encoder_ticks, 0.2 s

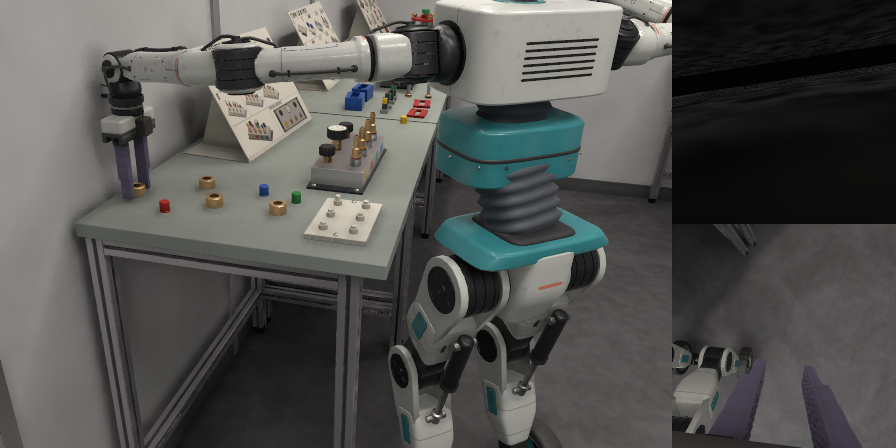R joints 116 92 -94 126 -78 108 39, 300 -399 1028, 0 0 -100, -5 -100 0, 40. L joints 75 79 -82 49 92 -83 21, 370 713 876, 0 1 -100, 79 -62 -1, 54. Torso joints 363. Base. Camera -928 835 1390, 82 -38 -43, -41 -91 2
3362,3096,980,3485,1166,3274,2490,40,2896,2952,1120,2609,3092,1104,2292,54,363,0,0,2048

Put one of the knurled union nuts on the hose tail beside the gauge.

3362,3096,980,3485,1166,3274,2490,40,2896,2953,1120,2610,3092,1104,2293,22,363,0,0,2048
